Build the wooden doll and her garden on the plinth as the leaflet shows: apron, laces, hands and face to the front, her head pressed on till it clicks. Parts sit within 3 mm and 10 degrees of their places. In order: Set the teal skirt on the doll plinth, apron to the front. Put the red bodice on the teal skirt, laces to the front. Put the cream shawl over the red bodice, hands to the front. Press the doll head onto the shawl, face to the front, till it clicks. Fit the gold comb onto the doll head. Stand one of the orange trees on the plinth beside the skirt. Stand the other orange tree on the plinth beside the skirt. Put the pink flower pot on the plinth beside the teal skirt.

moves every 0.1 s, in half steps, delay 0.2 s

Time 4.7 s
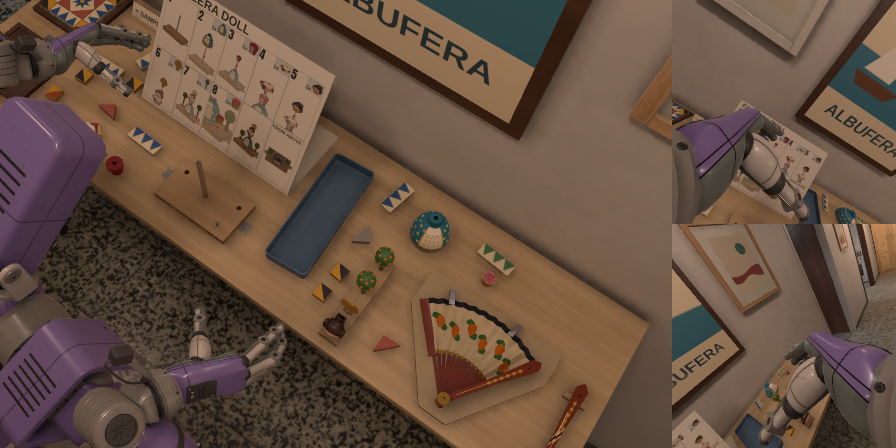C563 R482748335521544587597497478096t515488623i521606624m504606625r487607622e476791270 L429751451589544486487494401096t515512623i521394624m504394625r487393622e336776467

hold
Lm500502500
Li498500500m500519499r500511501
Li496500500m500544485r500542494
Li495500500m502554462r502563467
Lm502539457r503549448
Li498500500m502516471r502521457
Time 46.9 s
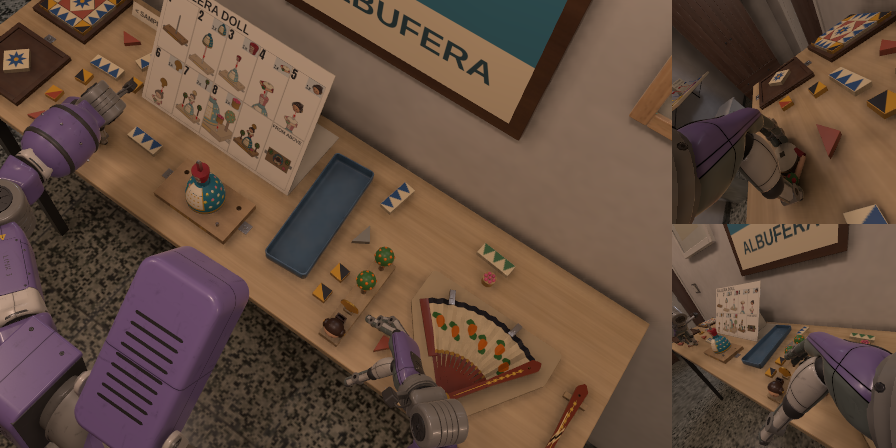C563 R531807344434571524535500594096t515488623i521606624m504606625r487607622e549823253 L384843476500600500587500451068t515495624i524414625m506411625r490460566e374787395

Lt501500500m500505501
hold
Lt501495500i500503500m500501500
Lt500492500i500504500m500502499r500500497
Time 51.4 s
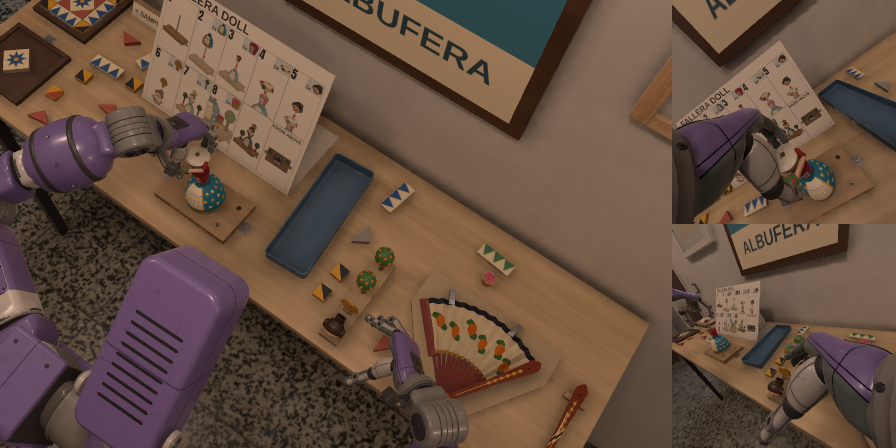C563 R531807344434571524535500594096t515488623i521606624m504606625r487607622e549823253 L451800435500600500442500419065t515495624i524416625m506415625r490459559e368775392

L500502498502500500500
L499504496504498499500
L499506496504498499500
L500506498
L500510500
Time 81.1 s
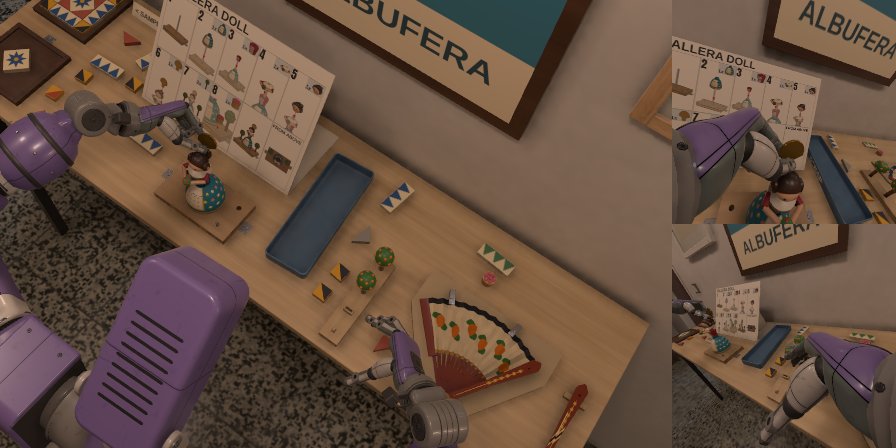C563 R531807344434571524535500594096t515488623i521606624m504606625r487607622e549823253 L454800442567565463454498411000t518460624i516446626m507456566r490459559e358783386

L500486500t497497499
L500486500t500496499
L500490500i501507498m500500501
Lt502494498
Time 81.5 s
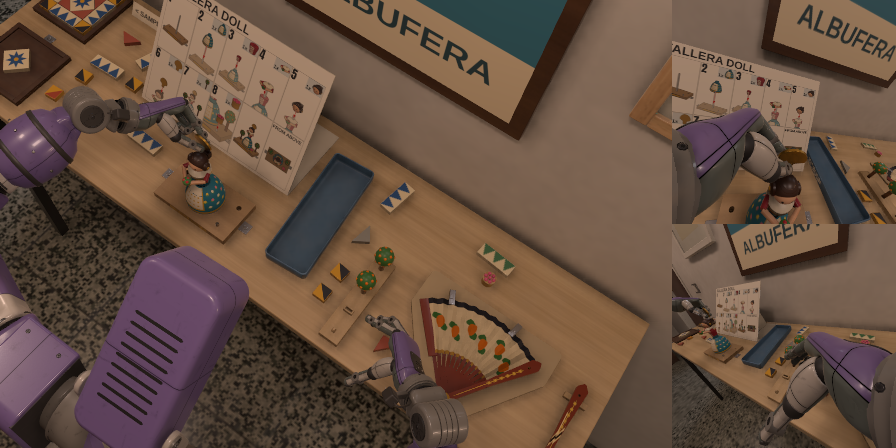C563 R531807344434571524535500594096t515488623i521606624m504606625r487607622e549823253 L454797442567565463454498411000t513462624i516448626m507456566r490459559e358782386

hold
hold
Rm500499500
Ri498500500m500485500r500492501 Lm500500499
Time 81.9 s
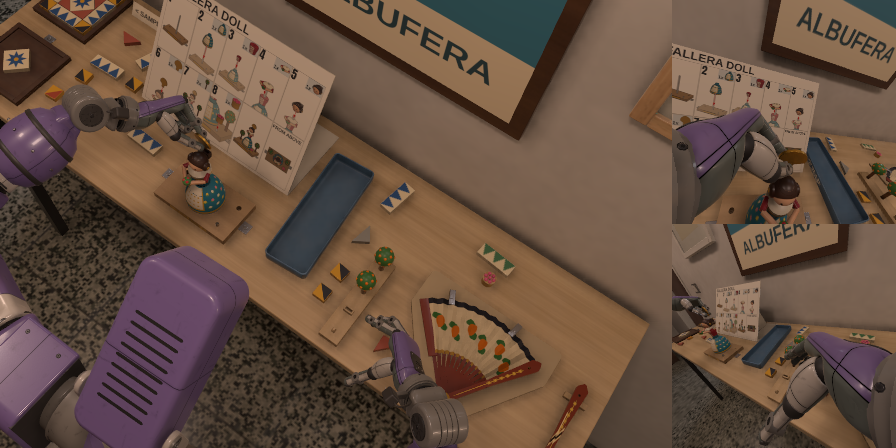C563 R531807344434571524535500594096t515488623i521606624m504606625r487607622e549823253 L454797442567565464454498411000t513463624i517448626m507456567r490459559e358782386

Ri496500500m500453485r500462496 Lt502494499
Ri495500500m501446465r502438471
Rm502461454r502449450
Ri498500500m502484466r503475455
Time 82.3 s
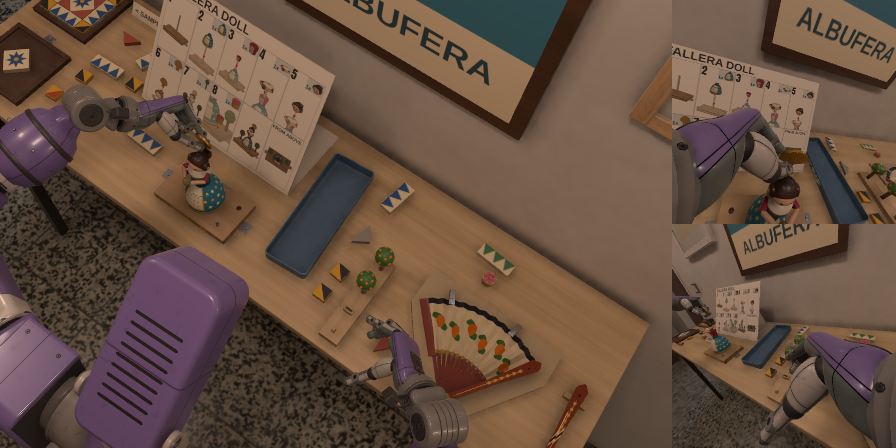C563 R531807344434571524535500594079t515488623i517606624m504559609r487564614e549823253 L454797442567565464454498411000t513463625i517448626m507456566r490459559e358782386

Rr501496475
hold
Rr500501496 Lt503494498i501506498
R488496514500502500500t500505501i500495501
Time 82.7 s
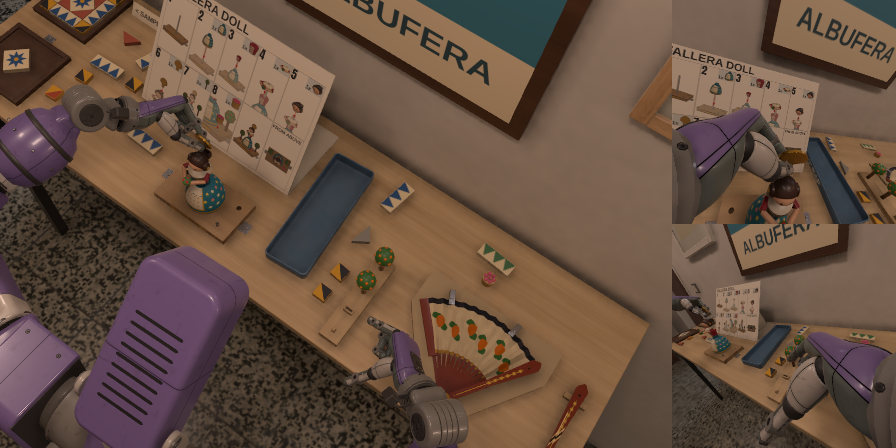C563 R531807344434571524535500594072t515488623i515605624m506544575r490540568e549823253 L454797442567565464454498411000t513463625i517448626m507456566r490459559e358782386

R470488536502506500500t500511502i500489502
R453480556504510501500t500512501i500488501
R443474570504512499500t500512500i500487500
R435472577504512499500t500510500i500489500e505498594
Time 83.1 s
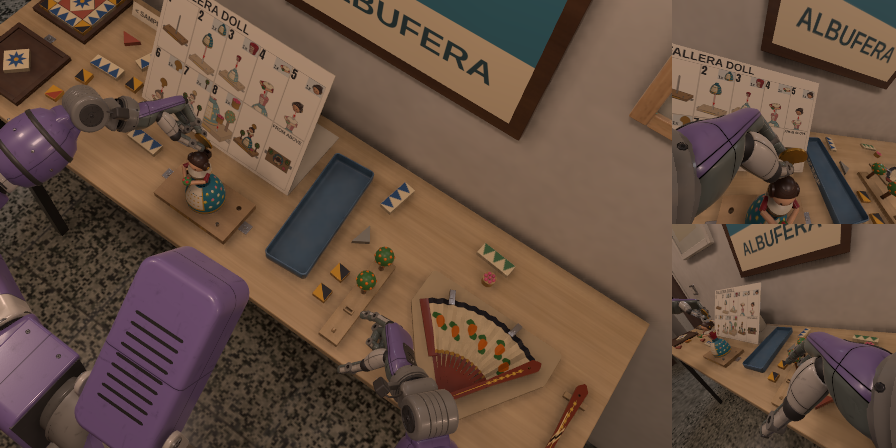C563 R526805352435570528538499592056t515498625i515595626m506543575r490540566e550823260 L454797442567565464454498411000t514463625i517448626m507456566r490459559e358782386

R435472577504514501500t500511500i500488500e497498602
R435472577504514501500t500512500i500488500e490494605
R435472577504514499500t500510500i500490500e482488605
R437472577504514499500t500508500i500495500e476486603
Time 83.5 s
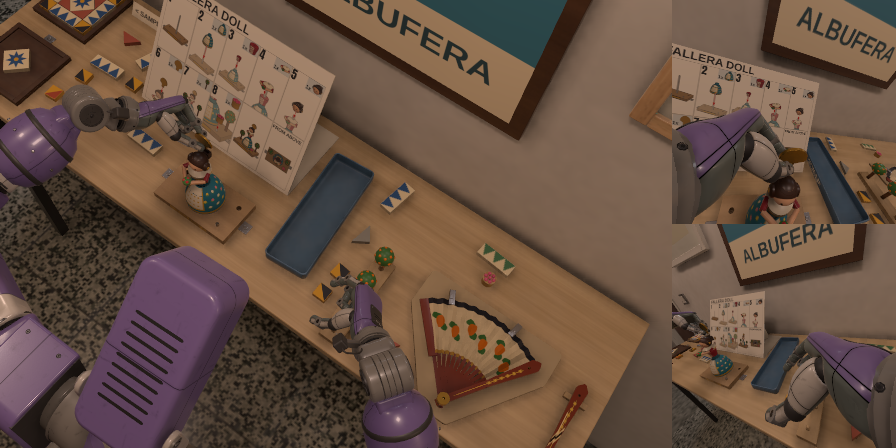C563 R512799369438570535547497588034t515512625i515579626m506543575r490540566e550821281 L454797442567565464454498411000t514463625i517448626m507456566r490459559e358782387

R435472577504514499500t500501499i500496499m500500499e468482601
R435472577504514499500t501513498i502484497m500500497r500500498e463478598
R435472577504514499500t500502500i499500500m499500500r500499500e458474595
R435472578504514499500t500509499i500494499m500500499r500500499e452472591 Lt503493498
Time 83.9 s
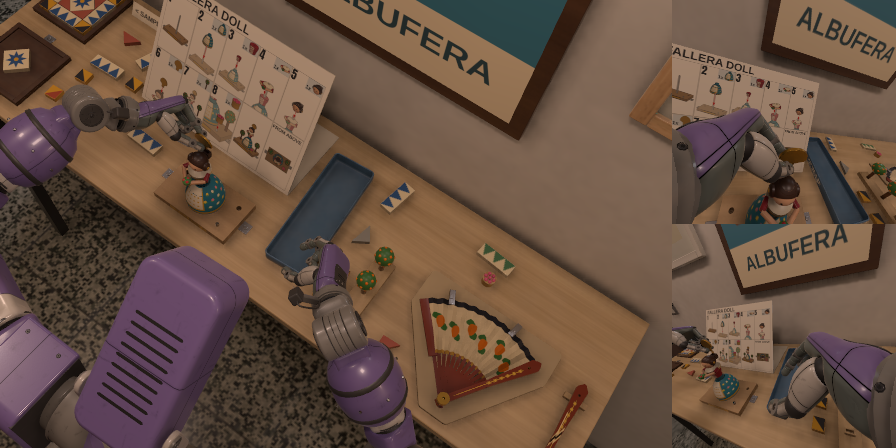C563 R499793386442569543555494583020t515520624i516569624m506543573r490540566e544817303 L454796442567565464454498411000t514463624i517448626m507456566r490459559e358782386

R435472578504514499500t499496501i498508501m500500501r500500501e450466582
R435472577504514499500i499505501m500500501e464444569
R435474577504514499500e475422560
R435474577504514499500i500502500e474410553
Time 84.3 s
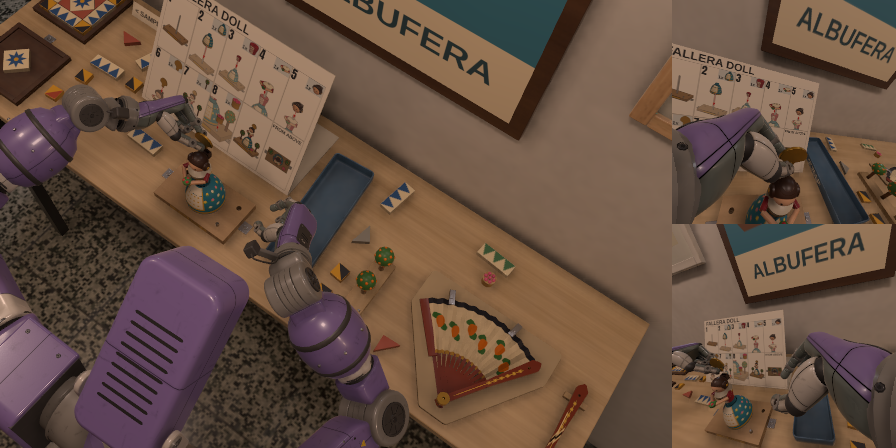C563 R484787403447568551563492577020t515522624i515571625m506543574r490540566e535808322 L454797442567565464454498411000t515463625i517448626m507456566r490459559e358782386

R437472577504512501500e467406549
R435476578504512501500e457404547
R438484575504514499500e449410541
R448498565504510499500e449426532
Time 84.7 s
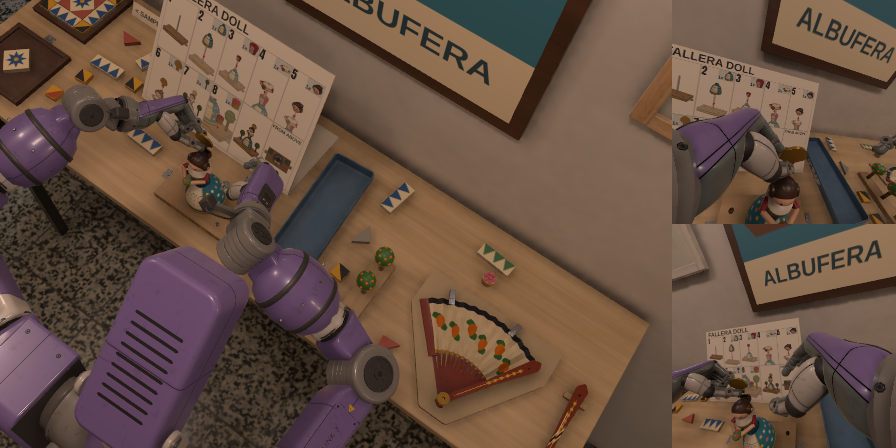C563 R471781420453567557570490571023t515521625i515573625m506543574r490540566e527788333 L454797442567565464454498411000t515463625i517448626m507456566r490459559e358782386

R462514552e462448519
R479520534e477470511
R490512516e488488505
R500504502e500498500
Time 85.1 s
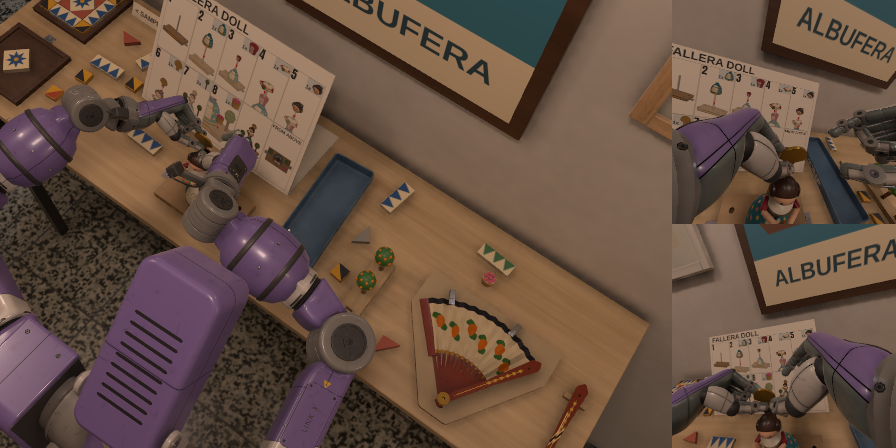C563 R462783432456567560573488567023t515521625i515573625m506543574r490540566e519776338 L454796442567565464454498411000t515463625i517448626m507456566r490459559e358782386

hold
hold
hold
R499506512493494502500t500504500i500498500e498488500
